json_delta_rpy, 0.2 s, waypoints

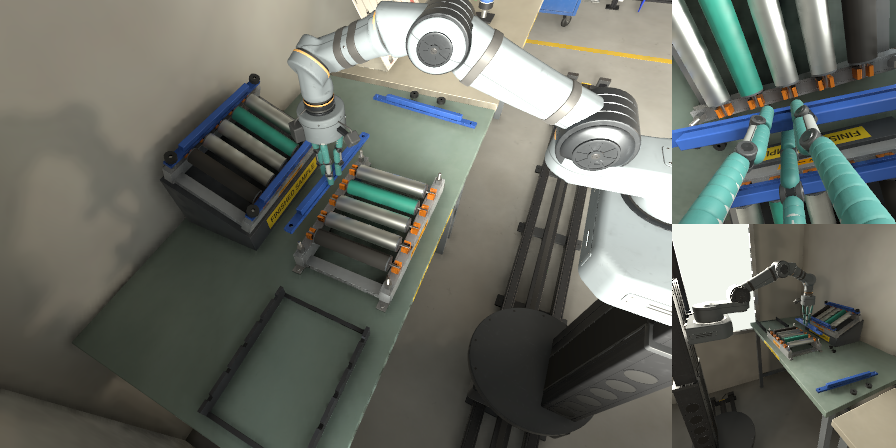R 698 61 146, 0 -1 -100, -43 90 -1, 25. Base. Camera 333 597 799, 34 -49 -80, -88 -46 -10

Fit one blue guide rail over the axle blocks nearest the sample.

{"arm": {"position": {"x": -0.2, "y": 6.3, "z": -8.0}, "rotation": {"roll": 0.5, "pitch": -0.2, "yaw": 3.5}, "grip": 0.13}, "base": {"forward": 0.0, "left": -0.1, "turn_left": 0.0}}
